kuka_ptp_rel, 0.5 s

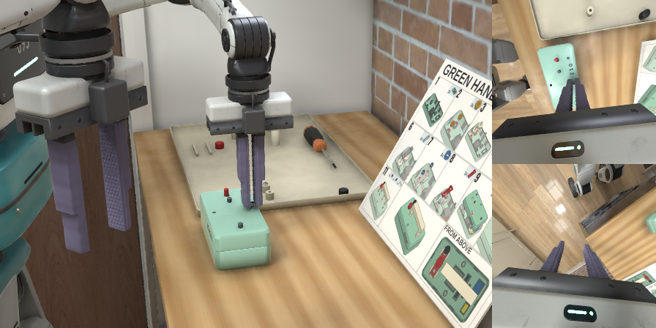R joints 148 74 -123 123 -65 102 -101, 323 -330 236, 0 0 -100, 52 85 0, 49. L joints 102 28 -106 99 99 -78 -7, 452 102 81, 0 0 -100, 97 25 0, 8. Torso joints 380. Base. Camera 529 -1031 574, -7 93 -36, 100 6 -3

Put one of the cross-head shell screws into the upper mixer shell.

L: PTP_REL {A1 -0.37, A2 0.08, A3 -0.17, A4 0.27, A5 -0.44, A6 0.32, A7 0.24}
L: GRIP(0.0)
